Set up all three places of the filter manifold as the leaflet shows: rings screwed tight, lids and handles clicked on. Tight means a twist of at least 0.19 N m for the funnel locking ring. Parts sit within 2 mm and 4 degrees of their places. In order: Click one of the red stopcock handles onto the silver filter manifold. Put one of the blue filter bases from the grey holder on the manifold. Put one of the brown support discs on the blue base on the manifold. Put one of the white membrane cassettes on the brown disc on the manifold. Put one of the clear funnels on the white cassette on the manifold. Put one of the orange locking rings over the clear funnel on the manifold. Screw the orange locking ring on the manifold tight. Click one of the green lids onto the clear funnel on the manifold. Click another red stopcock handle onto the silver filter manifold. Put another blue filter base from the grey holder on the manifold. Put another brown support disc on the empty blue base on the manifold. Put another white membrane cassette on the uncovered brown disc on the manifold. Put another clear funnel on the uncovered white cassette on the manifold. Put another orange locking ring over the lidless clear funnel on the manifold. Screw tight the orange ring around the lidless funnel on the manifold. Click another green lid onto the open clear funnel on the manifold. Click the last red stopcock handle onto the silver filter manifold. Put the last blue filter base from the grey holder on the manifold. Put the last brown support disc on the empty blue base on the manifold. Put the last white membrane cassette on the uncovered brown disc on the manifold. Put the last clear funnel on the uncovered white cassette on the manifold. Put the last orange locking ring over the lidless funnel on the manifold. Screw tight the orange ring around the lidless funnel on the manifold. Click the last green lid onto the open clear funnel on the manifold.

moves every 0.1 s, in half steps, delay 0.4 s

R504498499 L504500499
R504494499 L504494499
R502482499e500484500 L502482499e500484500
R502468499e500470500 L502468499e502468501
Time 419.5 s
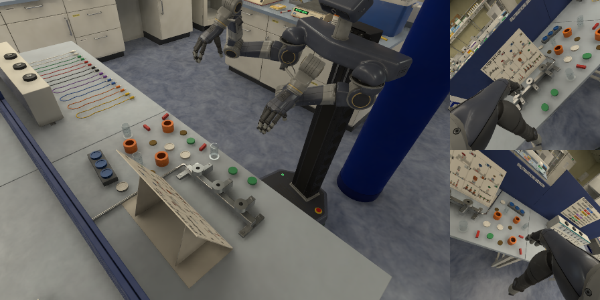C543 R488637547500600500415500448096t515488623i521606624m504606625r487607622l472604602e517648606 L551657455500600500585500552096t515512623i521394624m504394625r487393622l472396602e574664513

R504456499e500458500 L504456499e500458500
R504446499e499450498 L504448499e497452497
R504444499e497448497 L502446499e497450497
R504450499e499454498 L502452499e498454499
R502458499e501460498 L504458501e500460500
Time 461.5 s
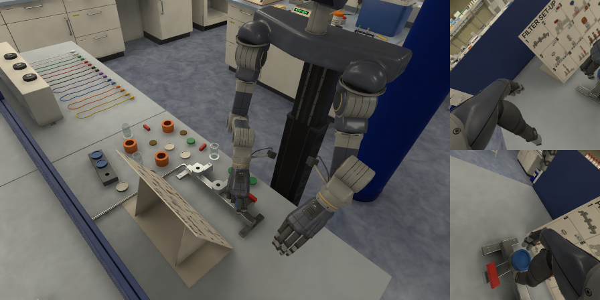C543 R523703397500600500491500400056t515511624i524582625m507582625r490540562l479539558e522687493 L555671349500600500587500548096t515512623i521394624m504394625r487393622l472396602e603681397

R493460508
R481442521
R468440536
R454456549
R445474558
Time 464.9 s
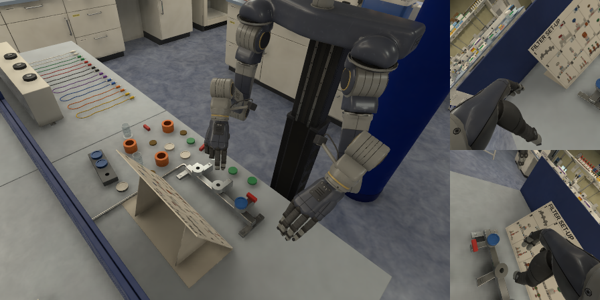C543 R504669417500600500491500400056t515511624i524582625m507582625r490540566l479539559e522669497 L555652349500600500587500548096t515512623i521394624m504394625r487393622l472396602e603662397

B496503500
B487510500
B476519500
B465527500
B458532500
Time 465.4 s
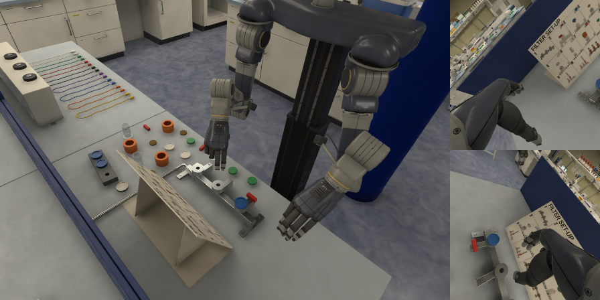C543 R504669417500600500491500400056t515511624i524582625m507582625r490540566l479539559e522669497 L555653348500600500587500548096t515512623i521394624m504394625r487393622l472396602e603662397

B456534500
B458532500
B463528500
B472521500
B484512500
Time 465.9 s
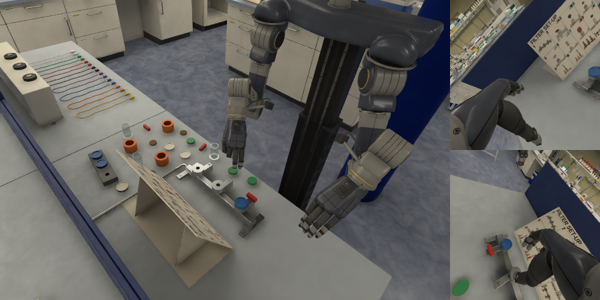C543 R526668420500600500491500400056t515511624i524582625m507582625r490540566l479539559e547669500 L577652352500600500587500549096t515512623i521394624m504394625r487393622l472396602e628662400

hold
hold
hold
hold
hold
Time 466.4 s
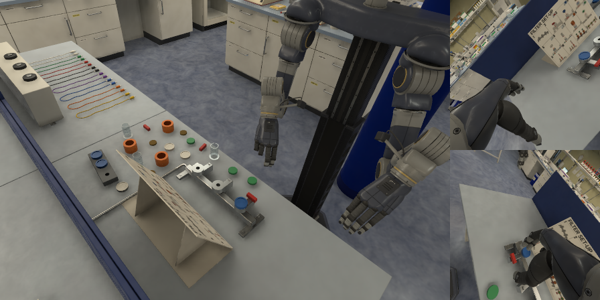C543 R545668422500600500491500400056t515511624i524582625m507582625r490540566l479539559e562669502 L597652354499600500587501549096t515512623i521394624m504394625r487393622l472396602e644662402

hold
hold
hold
hold
hold
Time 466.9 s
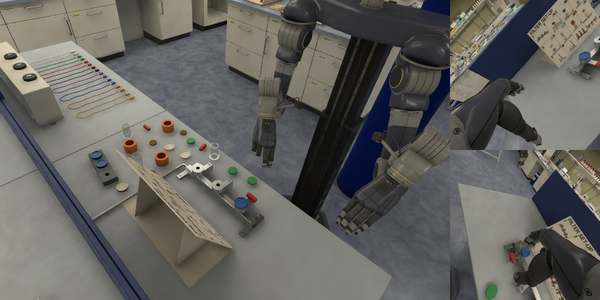C543 R544669422500600500491500400056t515511624i524582625m507582625r490540566l479539559e562669502 L595652354500600500587500548096t515512623i521394624m504394625r487393622l472396602e644662402

Ri500501500
Rt500496501i499506501m499492497
Rt500488501i496514501m498478486
Rt500481499i494518499m499464463
Rt500482497i493515497m500473458
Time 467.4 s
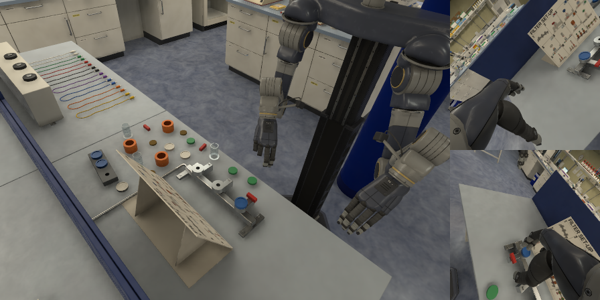C543 R544669422500600500491500400056t515511624i524582625m507582625r490540566l479539559e562669502 L595653354500600500587500549096t515512623i521394624m504394625r487393622l472396602e644662402

Rt500489498m501487472
Rt500495499m501497489
Rm501499494
hold
hold
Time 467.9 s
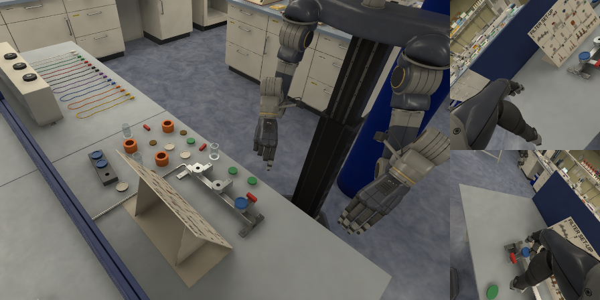C543 R544669422500600500491500400066t515493624i518602625m505546589r490540566l479539559e562669502 L595652354500600500587500549096t515512623i521394624m504394625r487393622l472396602e644662402

hold
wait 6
R488500519500504500500t500503501i499493502
R470500537500510500500t500511502i499483499
R451500558500516500500t500511501i500484496
R436500574500520500500t500511500i500488491
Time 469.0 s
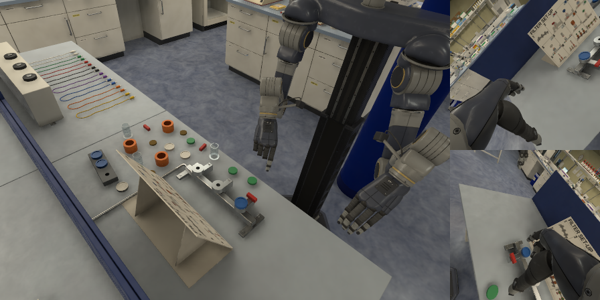C543 R544669422500600500491500400071t515488623i516605624m507543575r490540566l479539559e562669502 L595652354500600500587500549096t515512623i521394624m504394625r487393622l472396602e644662402

R427502580500522500500t500508496i501489484
R427502582500522500500t500510490i500496492
R427504582502522501500t501512483i501497493
R429504581502524501500t501509491i500498498
R429506581500524500500t499502503i501494496m500500498r500500499l500501499
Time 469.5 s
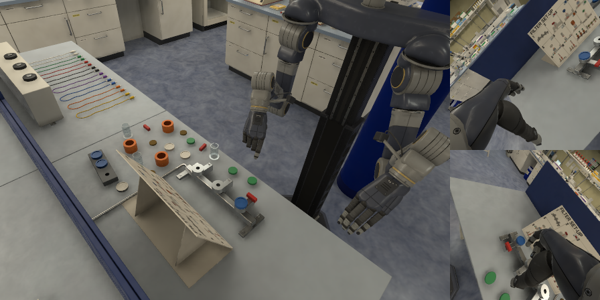C543 R534669433500600500480500402049t515500625i515586620m507543575r490540566l479539559e567669507 L595652354500600500587500548096t515512623i521394624m504394625r487393622l472396602e644662402

R427506580499522502500t499500500i500499499m500501500r499500500l500500501
R427508580502522501500t499500496i500500499r499500500l500500501
R427510580502522501500t500505494i500498499m500500499r500500499l500500499
R429512581502522501500t500500498i500501500m499500500r501500500l501500500
R430514579500524500500t500501501i500498500m500500499r501500499l501500499
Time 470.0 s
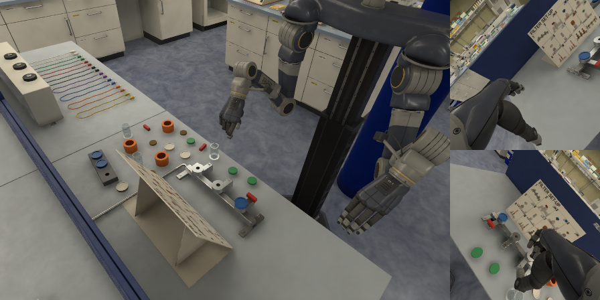C543 R513670456501600499459500409030t516515613i516577608m507543574r490540566l479539559e571669509 L595652354500600500587500549096t515512623i521394624m504394625r487393622l472396602e644662402

R430516579499524502500t501499498i500502501m500500501r500500501l500500501
R429518581501522502500i500502501
R430522579502522501500
R431526577502524501500t500500499
R432532578501524502500
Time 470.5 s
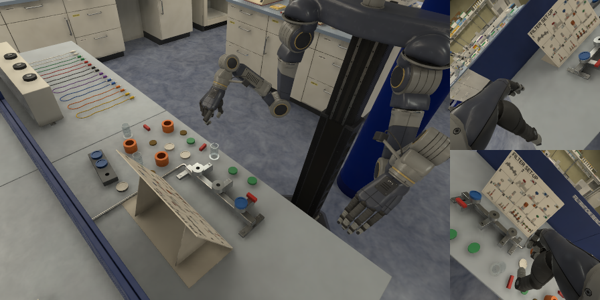C543 R491674480501600499438500421028t515516610i516575607m506544573r490540565l479539559e564669505 L595652354500600500587500549096t515512623i521394624m504394625r487393622l472396602e644662402

R436538574501522502500
R437546571500522500500
R440556567500524500500
R449570558501524502500
R461578547501522502500
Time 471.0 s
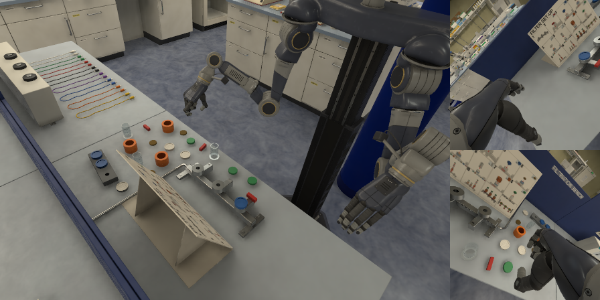C543 R473680499500600500424500435030t516516607i516578608m506544574r490540566l478539560e555668505 L595652354500600500587500549096t515512623i521394624m504394625r487393622l472396602e644662402

R477570528501518502500
R490554514501512502500
R499532504502506501500
hold
hold
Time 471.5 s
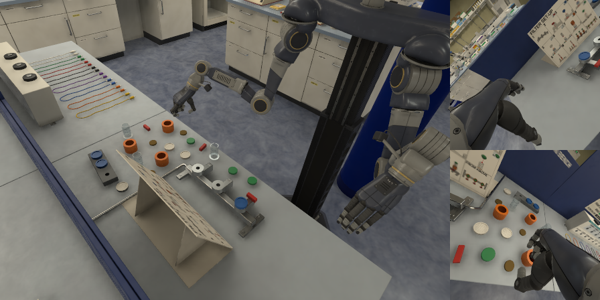C543 R458698516501600499412500452029t516516607i516578608m506544574r490540566l478539560e548666506 L595652354500600500587500548096t515512623i521394624m504394625r487393622l472396602e644662402

hold
hold
hold
R502498499
hold
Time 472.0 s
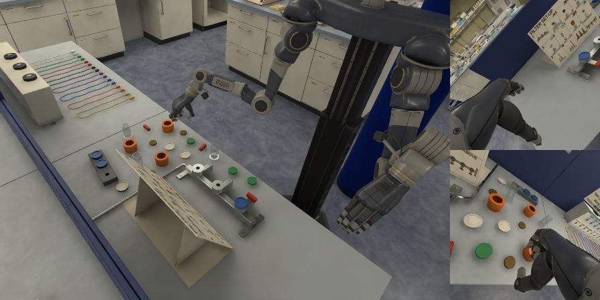C543 R456705518500600500409500458029t516516607i516578608m506544574r490540566l478539560e549667506 L595652354500600500587500549096t515512623i521394624m504394625r487393622l472396602e644662402

hold
R502498501
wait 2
R500516500
R499534502
R499550502
R501560502
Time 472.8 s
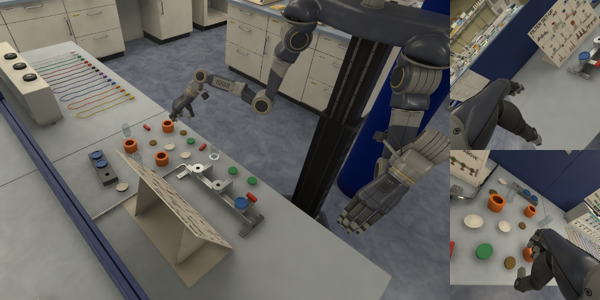C543 R457705518500600500409500457029t516516607i516578608m506544574r490540566l478539560e550667506 L595652354500600500587500549096t515512623i521394624m504394625r487393622l472396602e644662402

R502566501
R502562501
R502544501
R502522501
R502506501
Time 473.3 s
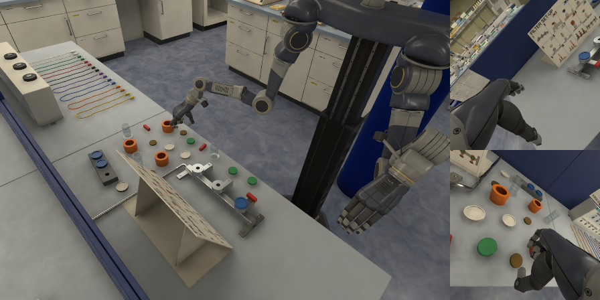C543 R456718518501600500410501457029t516516607i516578608m506544574r490540566l478539560e550667506 L595652354500600500587500549096t515512623i521394624m504394625r487393622l472396602e644662402

hold
hold
Rt501508500i501492500
Rt501512500i501488500
Ri501488500
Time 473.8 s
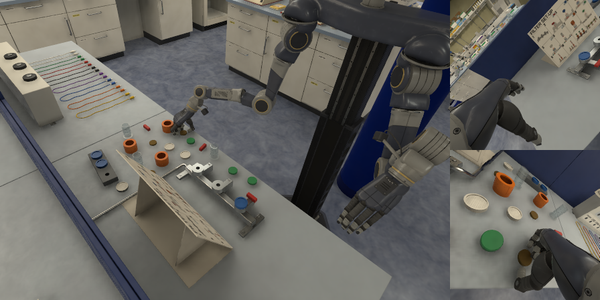C543 R456726517500600500409500457030t516516607i516578608m506544574r490540566l478539560e550667506 L595652354500600500587500549096t515512623i521394624m504394625r487393622l472396602e644662402

Rt500504500i500499500
Rt499497498i500498498m500500499r500500499l501500499
Rt500500498i501495497m500500497r500500497l501500497
R501500502t500502498i501493497
Ri501496499m500500497r500500497l501500497
Rt501506498i501494498m500500497r500500497l501501497
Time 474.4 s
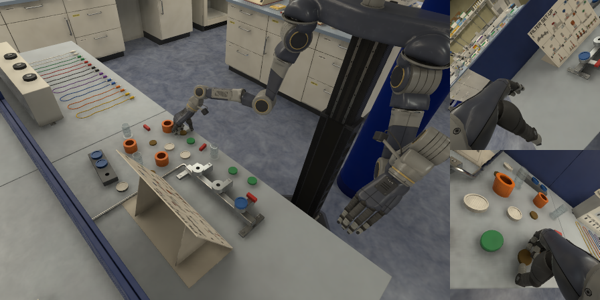C543 R456726517500600500409500458018t517524608i517570609m506544574r490540566l478539560e550667506 L595652354500600500587500549096t515512623i521394624m504394625r487393622l472396602e644662402

Ri501493498m500500497r500500497
Rm500500497r500500497l500500498
Rm500500497r500501497l500500498
hold
Rt499505498m500500497r500501498l500501498
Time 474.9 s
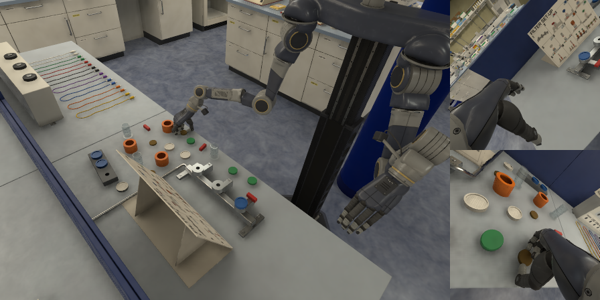C543 R456726518500600500409500457019t517523606i517569607m506544570r490540562l479539556e550667506 L595652354500600500587500549096t515512623i521394624m504394625r487393622l472396602e644662402

R502488499
R503468497m500501497r500501498
R510446488500496500500
R519424472500492500500r499501499l500501499
R529418454500490500500
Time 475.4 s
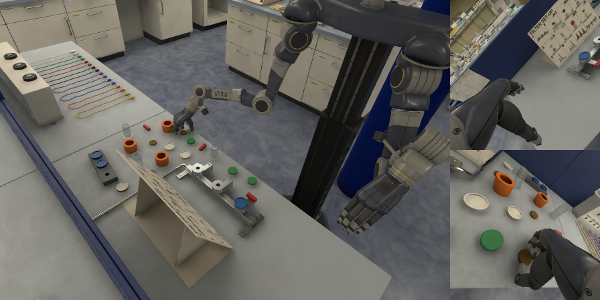C543 R456726518500600500409500458018t517523607i517569608m506544565r490541558l479540552e550667506 L595652354500600500587500549096t515512623i521394624m504394625r487393622l472396602e644662402

R538428436500488500500
R544444424500488500500
R548454416498490499500
R549462415498490499500
R549470415500488500500
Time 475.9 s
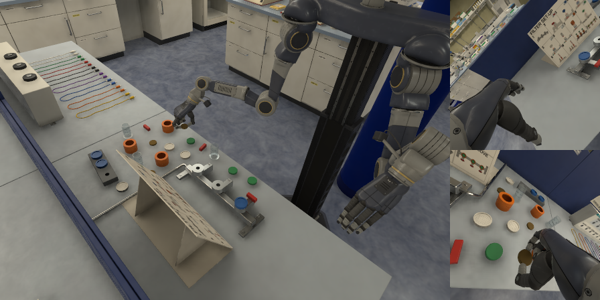C543 R460711512500600500412500453019t517523607i517569608m506545563r490542556l478541551e555668505 L595652354500600500587500549096t515512623i521394624m504394625r487393622l472396602e644662402

R552476413501488498500
R552478411499490498500
R552482411498490499500
R552486411498490499500
R552488411500488500500
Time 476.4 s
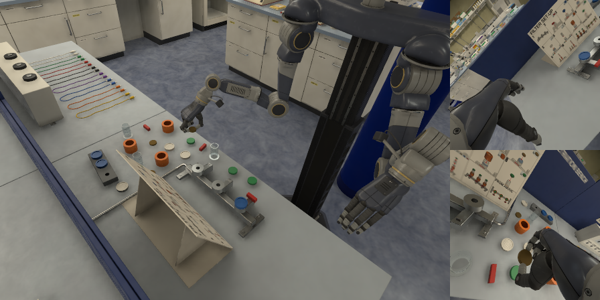C543 R472698489499600501417500444019t517523607i517569608m506545563r490542556l478542551e566669506 L595652354500600500587500549096t515512623i521394624m504394625r487393622l472396602e644662402

R550488411500488500500
R553490409498490499500
R553490409498490499500
R552492411498488499500
R552494411500488500500
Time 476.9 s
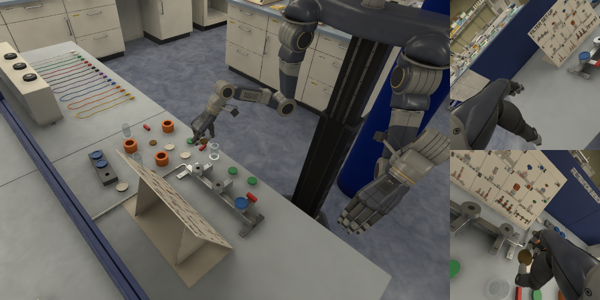C543 R486694463500600501423500436019t517523607i517569608m506545563r490542556l478542551e572669509 L595652354500600500587500549096t515512623i521394624m504394625r487393622l472396602e644662402

R550496411500490500500
R551498409498490499500
R553498409498490499500
R552496411500490500500
R552496411499488502500
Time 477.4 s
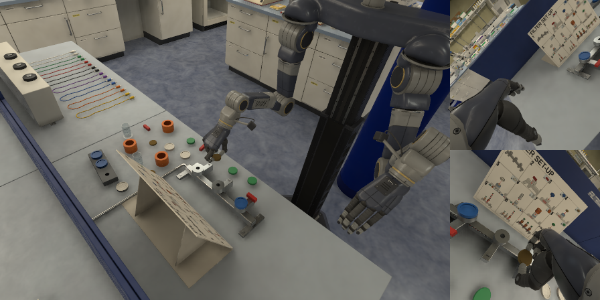C543 R502692435500600501431500427019t517523607i517569608m506545563r490542556l478542551e567669507 L595652354500600500587500549096t515512623i521394624m504394625r487393622l472396602e644662402

R552498411498488501500
R547500422498490499500
R535498440500494500500
R523498465500496500500
R510498488
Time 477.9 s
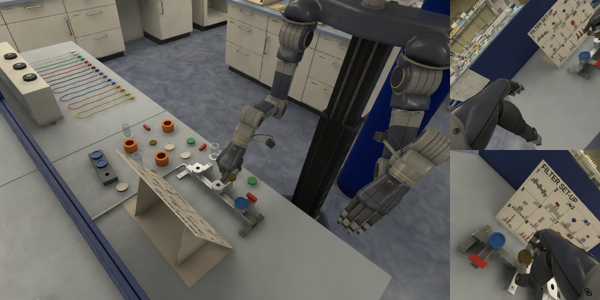C543 R515691412500600500438500422019t517523607i517569608m506545563r490542556l478542551e561668499 L595652354500600500587500549096t515512623i521394624m504394625r487393622l472396602e644662402

hold
L501498504
hold
hold
hold
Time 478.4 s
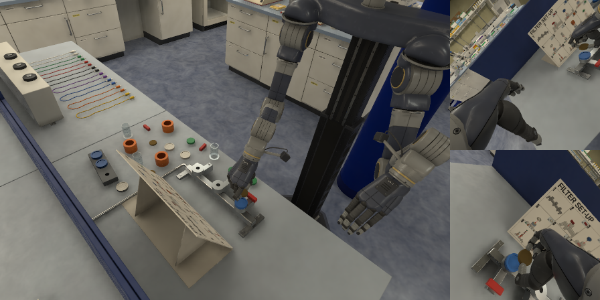C543 R523692397500600501443500418019t517523607i517569608m506545563r490542556l478542551e556666491 L595653354500600500587500548096t515512623i521394624m504394625r487393622l472396602e644662402

R499500504
hold
hold
hold
R499516504
R499534504
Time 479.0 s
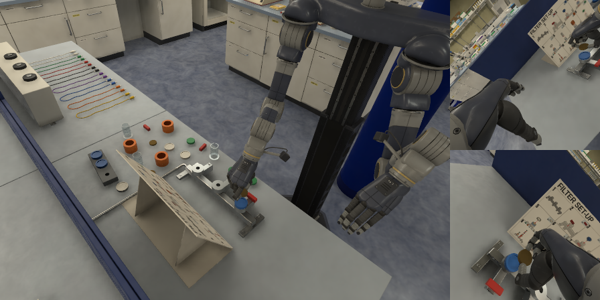C543 R523692398500600500443500418019t517523607i517569608m506545563r490542556l478542551e557666491 L595653354500600500587500549096t515512623i521394624m504394625r487393622l472396602e644662402

R501548504
R501550504
R501536502
R499518502
R501508502
R501504502
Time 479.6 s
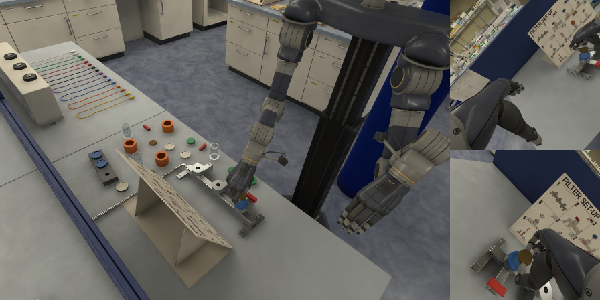C543 R523700398500600501443500418019t517523607i517569608m506545563r490542556l478542551e558667494 L595652354500600500587500549096t515512623i521394624m504394625r487393622l472396602e644662402

hold
hold
hold
Rt500502499i501496499
Rt501500500i500499500
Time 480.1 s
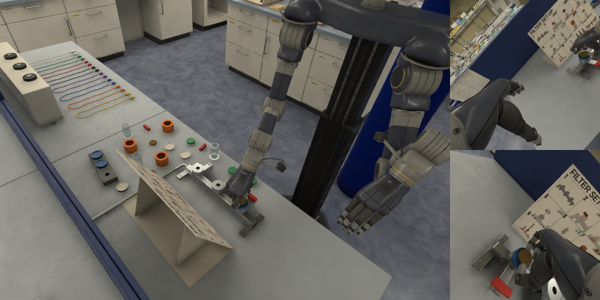C543 R523704398500600500443500418019t517523607i517569608m506545563r490542556l478542551e559667494 L595652354500600500587500549096t515512623i521394624m504394625r487393622l472396602e644662402

Rt500498500i500501500
Rt499497500i499503500
Rt499496500i500504500
Rt499496500i499506500m500499504r500499502l500499501
Rm500499506r500498506l501498505
Rm500500506l500499504
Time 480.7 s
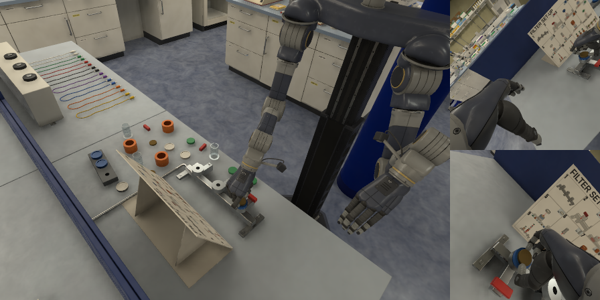C543 R523704398500600500443500418021t517521607i517570608m506545563r490542556l478542551e559667494 L595652354500600500587500549096t515512623i521394624m504394625r487393622l472396602e644662402

Rm500500506l500499503
Rm500500505r500500502l500500502
R499498502m500500504r500500502
Rm500500502l501500502
Rr500500502
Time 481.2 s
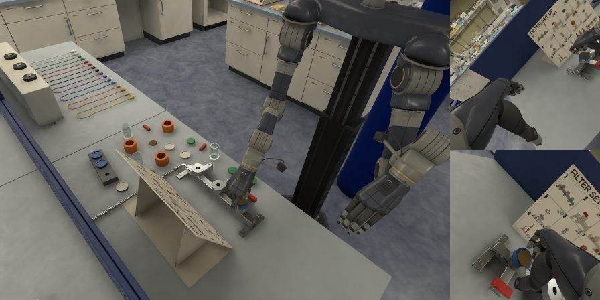C543 R523704398500600500443500418028t516517607i516576608m506544569r490540562l478540555e559667494 L595652354500600500587500549096t515512623i521394624m504394625r487393622l472396602e644662402

R501496504r500500502l500500502
R501484504l500500502
R501466502r500500501
R500450500
R499444502
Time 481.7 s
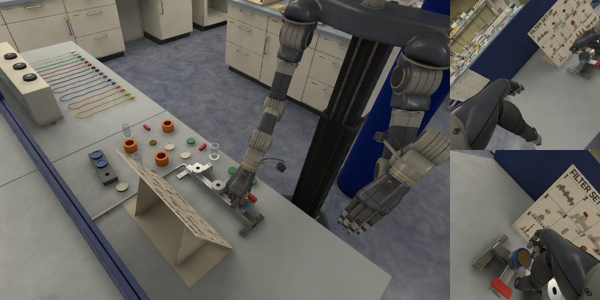C543 R523704398500600500443500418028t516517607i516576608m506544574r490540565l479540558e558667494 L595652354500600500587500549096t515512623i521394624m504394625r487393622l472396602e644662402

R499456502
R501478502
hold
hold
hold
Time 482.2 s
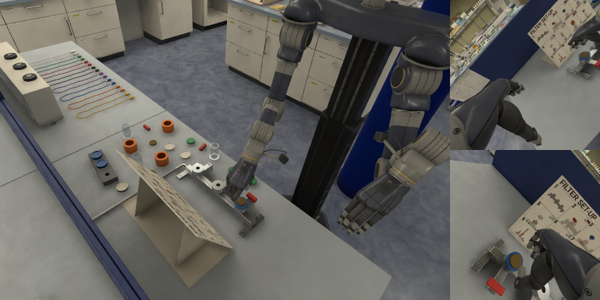C543 R523693398500600500442500418028t516517607i516576608m506544574r490540566l478539559e557667492 L595652354500600500587500549096t515512623i521394624m504394625r487393622l472396602e644662402

Rt500500501i500501502m500500501
Rt501496508i500507510m499501512
Rt502486515i502518516m499509532
Rt499476514i505524512m499538546
Rt499476508i507519505m501559536
Rt499486502i503506501m501544516
Rt499494500i503503500m501527502
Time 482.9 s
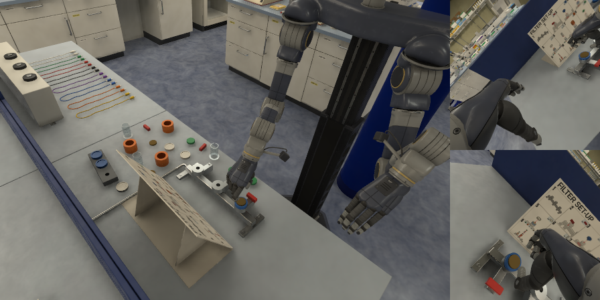C543 R523692398500600500443500418030t516516609i516579612m506543578r490540566l478539559e557666491 L595652354500600500587500549096t515512623i521394624m504394625r487393622l472396602e644662402

hold
hold
hold
R487498517500504500500t500512501i500489501m500492499
R471498535500508500500t500515501i500485501m500488499
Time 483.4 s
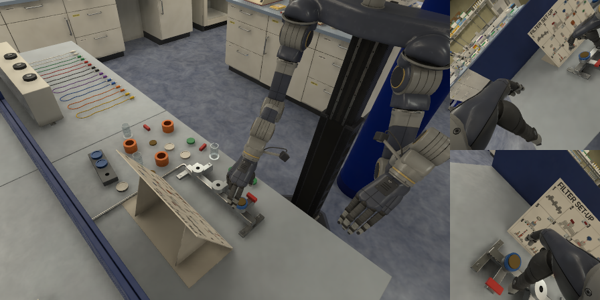C543 R523692398500600500443500418096t516488623i523605624m506603626r490540566l478539559e557666491 L595652354500600500587500549096t515512623i521394624m504394625r487393622l472396602e644662402

R453500557500514500500t500513501i500487500m500489499
R440500574500518500500i500490500m500487500
R434498580500520500500i500495500m500494500
R432498580500522500500t500502498i500497500m500495500
R432500578500522500500t499500500i500497500m500497500
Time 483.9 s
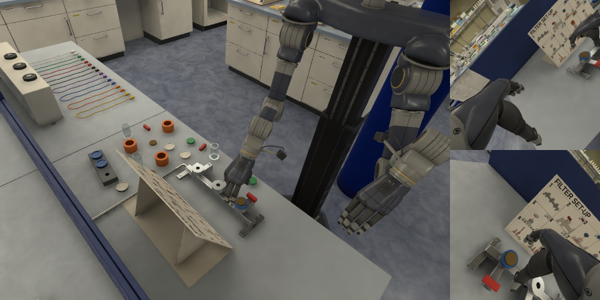C543 R520692401500600500440500420085t515497624i523595626m506598625r490540566l478539559e557667493 L595653354500600500587500549096t515512623i521394624m504394625r487393622l472396602e644662402

R434500578500520500500t500506500i500495500m500494500r500500498l501500499
R434498578500520500500t500502500i500499500m500499500r501500500l501500500
R432498580499520502500t500508500i500498500m500498500r500500499l500500499
R434500580501522502500t499500500i500503500m500502500r500500501l500500501
R434500580502522501500t500499500
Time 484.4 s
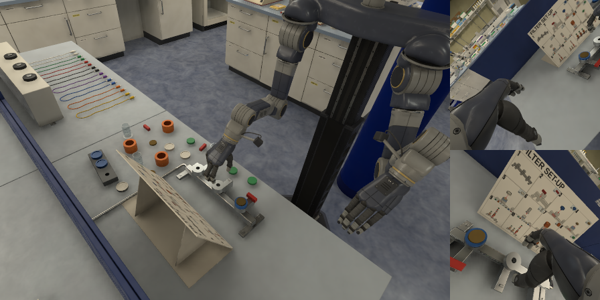C543 R502692422500600500426500433066t515505624i523585625m506587625r490540566l478540559e561669501 L595652354500600500587500549096t515512623i521394624m504394625r487393622l472396602e644662402

R434500578500520500500
R432498578500520500500
R432498580500522500500
R434500578500522500500
R434500578500520500500
